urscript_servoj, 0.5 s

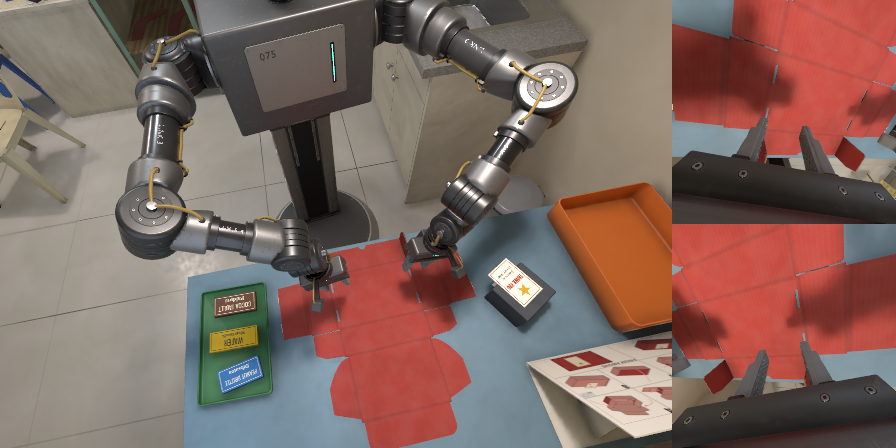R joints 90 15 -116 96 -49 -1 -5, 509 -60 866, 2 26 -97, -9 -96 -26, 45. L joints 90 27 -117 94 -50 6 -28, 529 155 865, -2 -26 -97, -9 -96 26, 45. Torso joints 775. Base. Camera 810 -105 1717, -48 10 -87, 31 95 -6
servoj([1.5686, 0.2704, -2.0257, 1.6757, -0.8598, -0.0222, -0.0933]) # right
rq_move(151) # right
servoj([1.5794, 0.4638, -2.0465, 1.6393, -0.8694, 0.0998, -0.4842]) # left
rq_move(151) # left
set_torso([0.775])
set_base([0.000, 0.000, 0.0000])

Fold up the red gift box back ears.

servoj([1.5323, 0.1889, -2.1398, 1.2111, -0.8967, 0.2057, -0.3793]) # right
servoj([1.5205, 0.2647, -2.1722, 1.0464, -0.9086, 0.3391, -0.7647]) # left
set_base([0.000, 0.000, 0.0002])
